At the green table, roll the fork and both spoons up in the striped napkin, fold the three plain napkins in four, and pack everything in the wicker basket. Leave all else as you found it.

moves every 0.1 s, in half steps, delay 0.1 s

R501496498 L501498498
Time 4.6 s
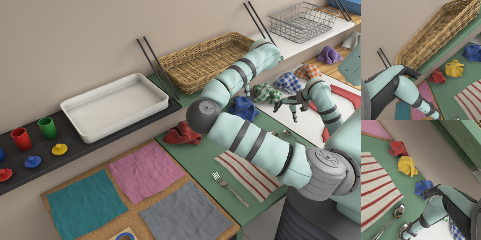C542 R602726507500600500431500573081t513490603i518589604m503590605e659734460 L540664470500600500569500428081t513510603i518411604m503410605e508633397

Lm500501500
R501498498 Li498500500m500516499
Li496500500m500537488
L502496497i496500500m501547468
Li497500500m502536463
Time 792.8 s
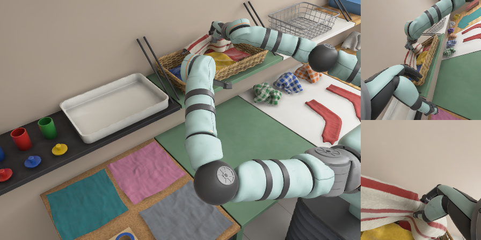C542 R522649538466584542482450585000t509529605i521538604m507541607e611640475 L511648444501599517492517402070t512502604i518420605m503419605e512635346

hold
hold
hold
hold
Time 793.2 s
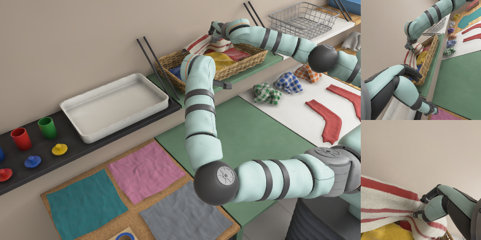C542 R522649538466584542482450585000t509529605i521538604m507541607e611640475 L510648444501598517492517402070t512502604i518420605m503419605e512635346

hold
hold
hold
R508500498
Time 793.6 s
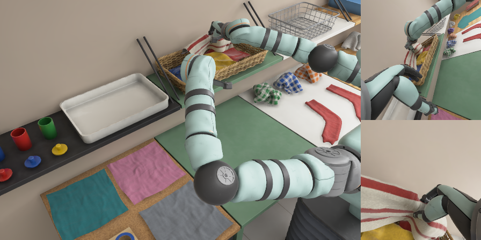C542 R522649538466584542482450585000t509529605i521538604m507541607e611640475 L510648444501598517492517402070t512502604i518420605m503419605e512635346

R509504496
R507510495
R508514493
R511516488
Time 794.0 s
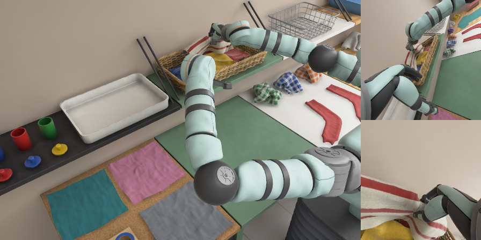C542 R522652538466584543482450585000t509529605i521538604m507541607e613642479 L510648444501598517492517402070t512502604i518420605m503419605e512635346

R513514485498500499500
R517514482497500498500
R520512477495500497500e521506524
R521512480494500494500
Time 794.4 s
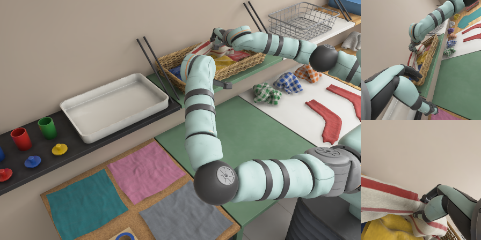C542 R524655535467585541482452586000t509529605i521538604m507541607e616644484 L510648444501598517492517402070t512502604i518420605m503419605e512635346

R519514483492500493500
R515516481492502493500
R514516483492502493500
R512516486491502492500
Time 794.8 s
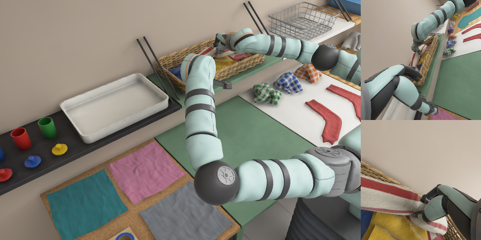C542 R528660530472589536480458588000t509529605i521538604m507541607e619646487 L510648444501598517492517402070t512502604i518420605m503419605e512635346

R510514490491502492500
R509512492491500492500
R509512492492500493500
R507508495496500495500
